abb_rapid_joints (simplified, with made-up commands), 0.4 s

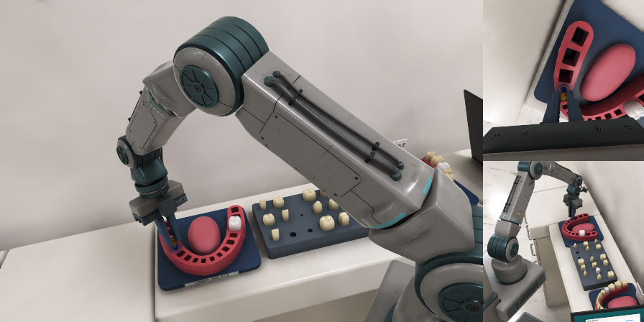R joints -10 48 -15 86 16 60 0, 606 17 77, -18 5 -98, -19 -98 -2, 11. Torso joints 531. Base. Camera 78 379 627, 54 -66 -52, -81 -58 -11
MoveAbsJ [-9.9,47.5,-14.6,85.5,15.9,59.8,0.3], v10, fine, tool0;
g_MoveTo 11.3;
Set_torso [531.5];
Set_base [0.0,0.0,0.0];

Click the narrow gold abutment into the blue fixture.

MoveAbsJ [-10.0,47.0,-14.7,86.7,15.8,59.2,0.2], v20, fine, tool0;
g_MoveTo 0.0;
